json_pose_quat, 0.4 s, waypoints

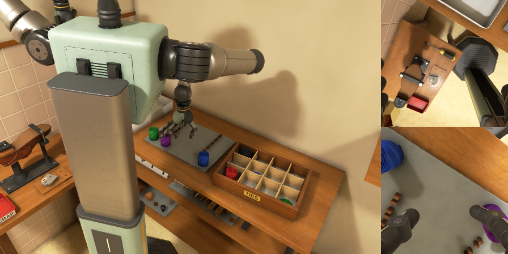R 349 -152 129, 1 -3 -100, -22 97 -3, 57, tips 0 -38 145, 23 103 129, 0 36 147, -23 103 129. L 372 373 507, 0 0 -100, 0 -100 0, 126, tips 0 76 145, 23 -74 147, 0 -74 147, -23 -74 147. Base. Camera -703 -396 951, 80 16 -58, 22 -97 4
{"right": {"position": [0.349, -0.152, 0.129], "rotation": [0.002, -0.112, 0.994, -0.013], "gripper": 0.057, "thumb": [0.000, -0.038, 0.145], "index": [0.023, 0.103, 0.129], "middle": [0.000, 0.036, 0.147], "ring": [-0.023, 0.103, 0.129]}, "left": {"position": [0.372, 0.373, 0.507], "rotation": [0.000, 1.000, 0.000, -0.001], "gripper": 0.126, "thumb": [0.000, 0.076, 0.145], "index": [0.023, -0.074, 0.147], "middle": [0.000, -0.074, 0.147], "ring": [-0.023, -0.074, 0.147]}, "base": [0.000, 0.000, 0.000]}

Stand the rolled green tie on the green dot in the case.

{"right": {"position": [0.421, -0.001, 0.127], "rotation": [0.002, -0.042, 0.999, -0.009], "gripper": 0.056}, "left": {"position": [0.372, 0.374, 0.507], "rotation": [0.001, 1.000, 0.000, -0.001]}}
